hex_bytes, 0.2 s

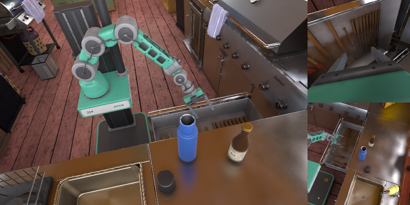R 193 835 696, 49 81 -32, 87 -46 15, 90. Camera 1523, -9 71 69, 99 13 0

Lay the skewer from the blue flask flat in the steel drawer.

7C880F70C7CD7FB8102F7
